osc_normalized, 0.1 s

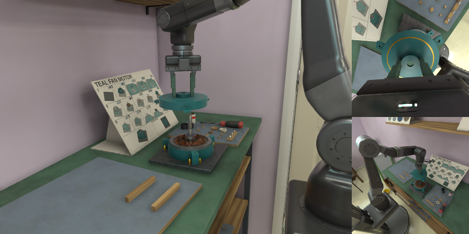R 512 -153 233, 1 0 -100, -88 -47 -1, 49. Base. Camera 187 648 403, 39 -88 -28, -92 -40 -3

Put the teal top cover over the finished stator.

[-0.024, -0.033, -0.040, 0.000, 0.000, 0.000, 0.30, 0.000, 0.000, 0.000]
